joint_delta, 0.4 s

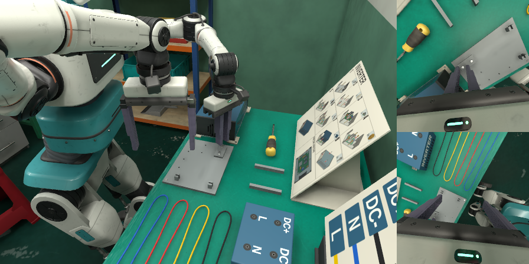R joints 142 45 -126 129 -59 73 -27, 328 -186 189, 0 0 -100, -100 -7 0, 128. L joints 89 16 -96 87 -90 84 29, 468 31 51, 0 0 -100, -67 -75 0, 19. Torso joints 323. Base. Camera 474 -690 579, -10 82 -57, 99 10 -3

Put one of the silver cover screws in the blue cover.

R500500500500500500500500 L482498489496484483500500 B500500500
